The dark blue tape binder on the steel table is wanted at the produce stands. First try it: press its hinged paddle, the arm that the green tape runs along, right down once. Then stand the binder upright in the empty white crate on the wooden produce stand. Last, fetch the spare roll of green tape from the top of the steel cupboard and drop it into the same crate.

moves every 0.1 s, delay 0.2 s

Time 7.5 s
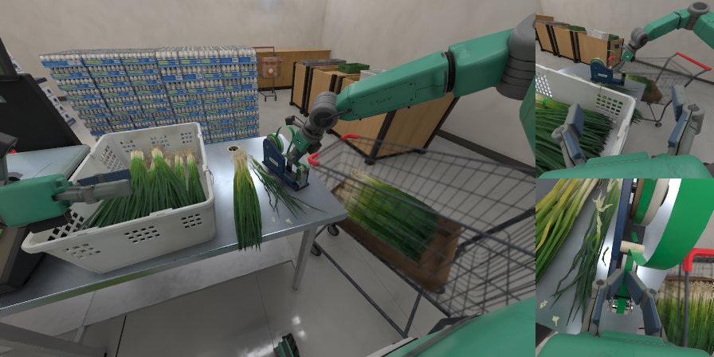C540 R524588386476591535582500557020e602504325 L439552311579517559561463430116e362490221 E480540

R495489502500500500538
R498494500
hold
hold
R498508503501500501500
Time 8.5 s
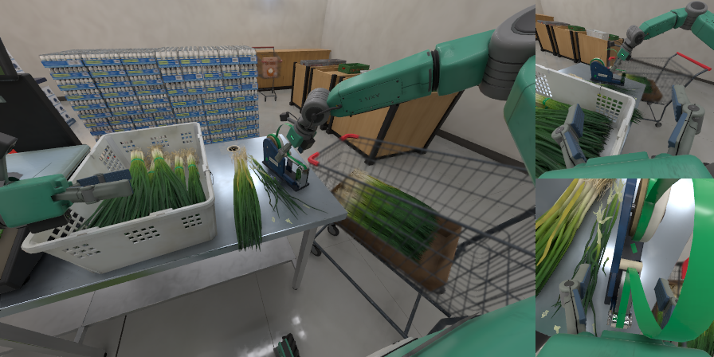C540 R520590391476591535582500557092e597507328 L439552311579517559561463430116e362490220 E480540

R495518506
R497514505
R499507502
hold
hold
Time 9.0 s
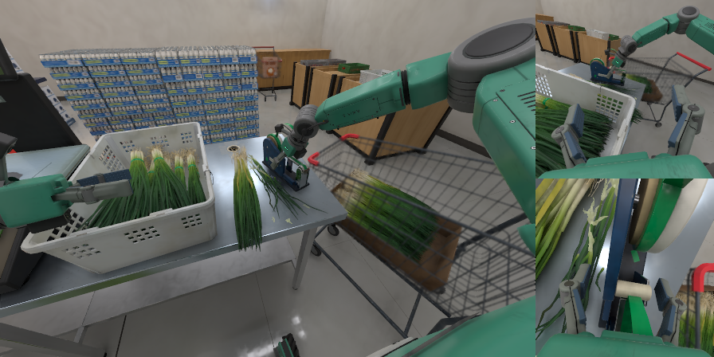C540 R516602396476590536583500556092e590513332 L439552311579517559561463430116e362490220 E480540

R500498499500500500460
R500498499500500500460
R500499499500500500460
hold
R500498498500500500460
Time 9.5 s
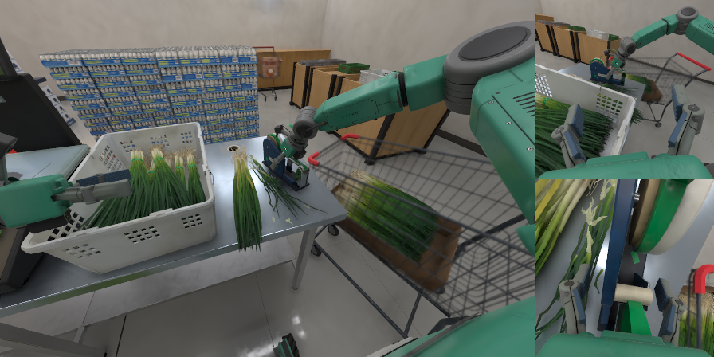C540 R516602396476590536583500556092e590513332 L439552311579517559561463430116e362490220 E480540

R500498498500500500460
R500498499500500500460
R501499499500500500460
hold
R500498498500500501490
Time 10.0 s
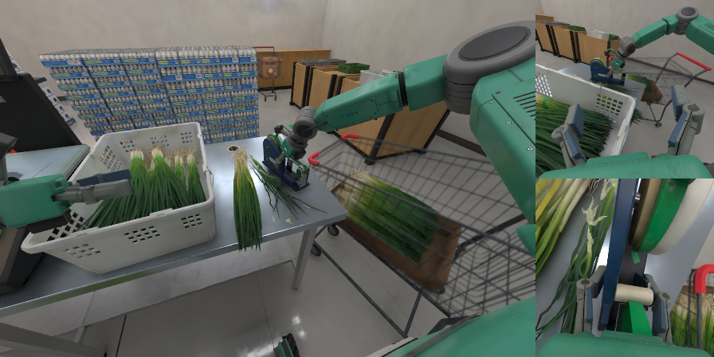C540 R516602396477590536583500556050e590513332 L439552311579517559561463430116e362490220 E480540

R500498498500500501490
R500498498500500501490
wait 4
R500488498
R500477498
R499459499
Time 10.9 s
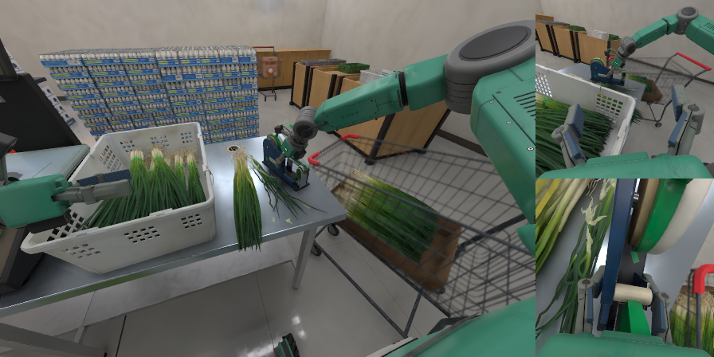C540 R517602396477591535583500556049e590513332 L439552311579517559561463430116e362490220 E480540

R498444499
R499432498
R500432497
R500434495502501501500
R500438491
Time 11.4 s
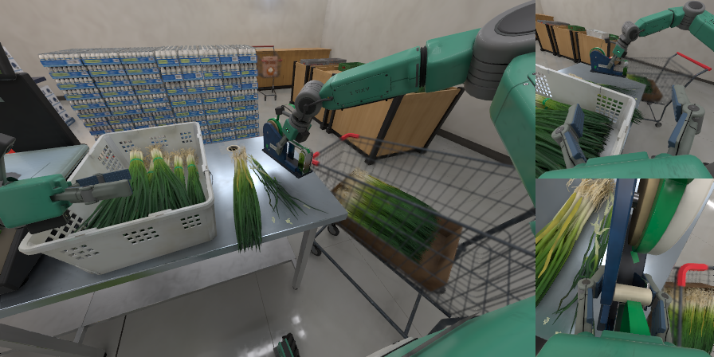C540 R517583395477591534583500556049e593506328 L439551310579518559561463430116e362490219 E480540

R500439483502502501500
R501441475502504501500
R503447467501505501500
R504451462501506501500
R505456458501506501500
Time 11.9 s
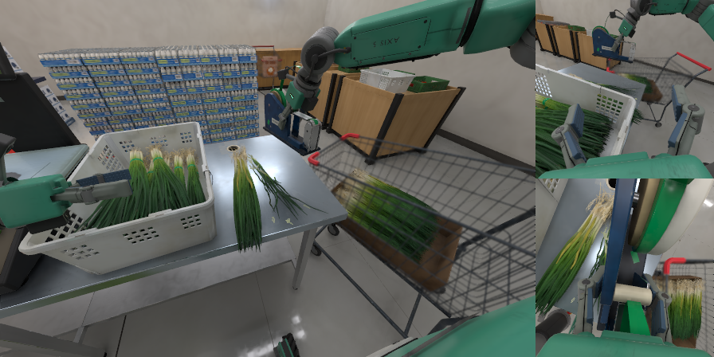C540 R518557388479591536585500552049e598495320 L439551310579518559561463430116e362490219 E480540

R505458456501506501500
R505459455501506501500
R505459456501507501500
R504461459501506501500
R503464463501505501500
